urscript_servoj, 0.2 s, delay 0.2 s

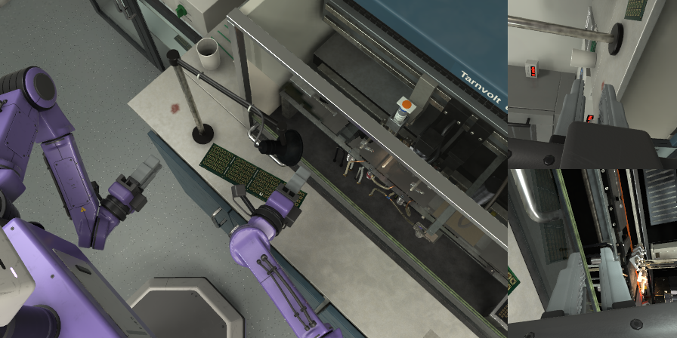R joints 68 40 84 117 -31 80 -12, 569 -53 119, 93 18 -31, 33 -7 94, 19. L joints 78 46 28 136 -152 -157 110, 364 238 53, 98 16 -10, -9 -2 -100, 19. Torso joints 828. Camera 289 -267 1173, 20 27 -94, 71 -71 -6
servoj([1.1852, 0.6944, 1.4628, 2.0404, -0.5490, 1.3885, -0.2082]) # right
rq_move(203) # right
servoj([1.3607, 0.8091, 0.4906, 2.3733, -2.6552, -2.7487, 1.9125]) # left
rq_move(203) # left
set_torso([0.828])

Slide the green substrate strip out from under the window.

servoj([1.1700, 0.3365, 1.4149, 1.8688, -0.4557, 1.6834, -0.4269]) # right
servoj([1.3614, 0.8090, 0.4907, 2.3749, -2.6548, -2.7490, 1.9115]) # left
